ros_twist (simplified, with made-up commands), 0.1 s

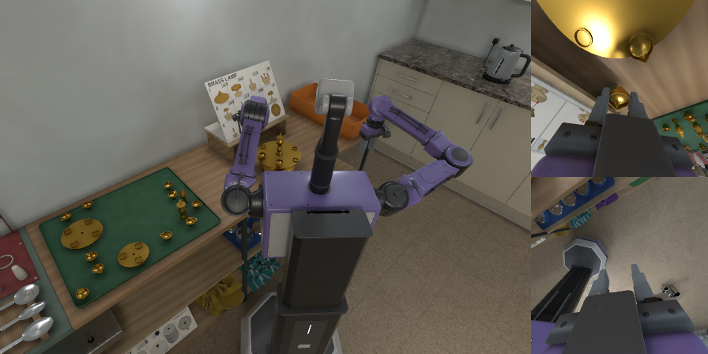R 456 -308 1029, 0 0 -100, 42 -91 0, 42. L 610 208 944, 3 21 -98, -98 19 1, 36. Base. Camera -620 221 1832, 74 -6 -67, -5 -100 4

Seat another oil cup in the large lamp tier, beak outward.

right_twist: {linear: {x: 0.000, y: 0.000, z: 0.000}, angular: {x: 0.00, y: 0.00, z: 0.00}}
right_gripper: {position: 0.042}
left_twist: {linear: {x: 0.109, y: -0.138, z: -0.022}, angular: {x: -0.01, y: 0.00, z: -0.81}}
left_gripper: {position: 0.000}
cmd_vel: {linear: {x: 0.000, y: 0.000}, angular: {z: 0.00}}
